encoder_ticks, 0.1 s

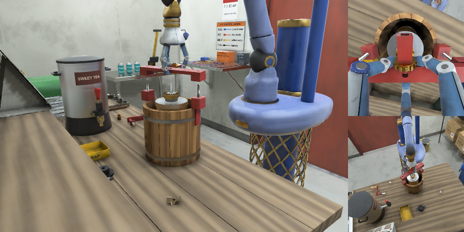R joints 25 9 8 102 -2 69 -93, 444 -128 1126, -1 -1 -100, 23 97 -1, 44, tips 0 -29 145, 23 11 146, -31 18 148. Torso joints 576. Base. Camera 1057 656 1266, -59 -75 -31, -78 62 -2
2331,2156,2137,3209,2024,2831,989,44,0,-29,145,23,11,146,-31,18,148,576,0,0,2048

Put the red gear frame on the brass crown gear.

2334,2149,2136,3219,2029,2820,984,29,-1,-15,139,-4,10,134,6,-1,127,576,0,0,2048
